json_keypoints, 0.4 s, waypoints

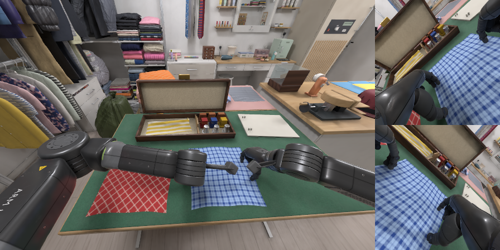R 429 -261 819, -1 -1 -100, 99 10 -1, 41, tips 15 8 125, 15 86 125, 6 44 74, -10 40 66, -22 39 60. L 428 -50 820, 0 0 -100, -99 11 0, 59, tips 15 -10 125, 24 -84 126, 7 -84 125, -10 -40 66, -21 -39 60. Base. Head -3 30. Camera 169 -7 1270, 77 -4 -64, -5 -100 1
{"right": {"points": [429.6, -260.2, 939.0, 398.4, -264.2, 819.2, 459.5, -257.9, 818.8], "thumb": [14.8, 8.2, 124.6], "index": [15.2, 85.7, 125.3], "middle": [6.3, 43.5, 74.4], "ring": [-9.9, 40.1, 66.1], "little": [-21.6, 38.9, 59.9]}, "left": {"points": [428.9, -50.0, 939.7, 388.9, -45.6, 819.9, 467.9, -54.1, 819.6], "thumb": [14.9, -9.6, 124.5], "index": [23.8, -84.3, 125.6], "middle": [6.8, -83.7, 125.3], "ring": [-10.0, -40.1, 65.9], "little": [-21.0, -39.0, 59.6]}, "base": [0.0, 0.0, 0.000], "head": [-0.051, 0.524]}

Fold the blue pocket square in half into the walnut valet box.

{"right": {"points": [430.1, -260.9, 937.4, 399.3, -264.3, 817.5, 460.5, -257.9, 817.4], "index": [15.2, 85.6, 125.3], "middle": [6.3, 43.4, 74.0], "ring": [-10.0, 40.2, 65.9], "little": [-21.0, 39.1, 59.4]}, "left": {"points": [430.9, -49.6, 937.5, 391.3, -45.2, 817.5, 470.6, -53.7, 817.5], "thumb": [15.0, -10.2, 124.5], "index": [23.8, -83.7, 125.6], "middle": [6.7, -83.9, 125.3], "ring": [-10.0, -40.0, 65.9], "little": [-20.7, -39.0, 59.6]}, "base": [0.0, 0.1, 0.000]}
